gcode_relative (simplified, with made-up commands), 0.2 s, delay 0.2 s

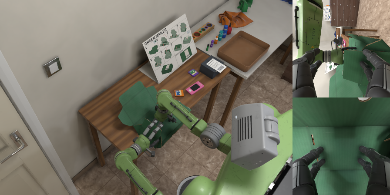R 537 -180 797, 1 0 -100, -4 100 0, 90, tips 19 -53 146, 18 53 146, -18 53 146, -18 -53 147. L 479 -66 916, 4 -98 -18, 0 18 -98, 109, tips 19 63 146, 18 -62 147, -18 -62 147, -18 61 147. Base. Camera -2 523 2182, 42 -45 -79, -72 -69 0

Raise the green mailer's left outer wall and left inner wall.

T1 G91 G1 X0.0 Y0.0 Z1.7 A0.0 B0.0 C0.0 S121.0
T1 M100 (thumb) 0.4 -1.4 -0.4
T1 M100 (index) 0.0 2.7 -1.0
T1 M100 (ring) 0.0 -4.8 -1.0
T2 G91 G1 X3.3 Y35.4 Z-2.6 A6.3 B0.1 C2.0 S81.2
T2 M100 (thumb) 0.0 -2.4 0.1
T2 M100 (index) 0.0 6.8 0.2
T2 M100 (middle) 0.0 6.6 0.2
T2 M100 (ring) 0.0 -6.7 -0.1
